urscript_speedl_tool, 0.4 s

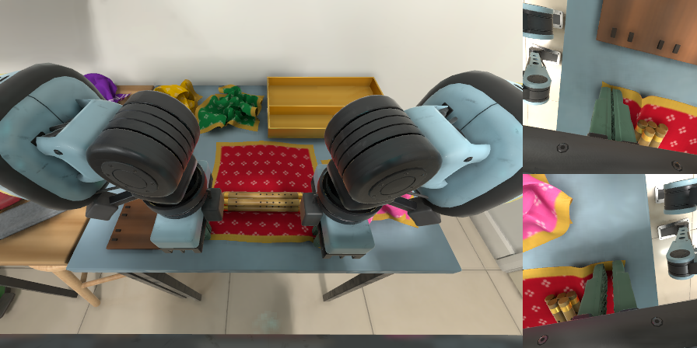R 97 350 126, -1 100 0, 0 0 -100, 9. L -96 350 133, 1 100 0, 0 0 100, 1. Base. Head 0 54. Camera 363, 0 81 58, 100 0 0

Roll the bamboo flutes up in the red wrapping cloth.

speedl(in_tool([0.000, 0.007, 0.000, 0.00, 0.00, 0.00]), a=5) # right
rq_move(239) # right
speedl(in_tool([-0.002, -0.008, 0.002, 0.00, 0.00, 0.00]), a=5) # left
rq_move(243) # left
set_base([0.000, 0.000, 0.000])
set_head([0.00, 0.00])
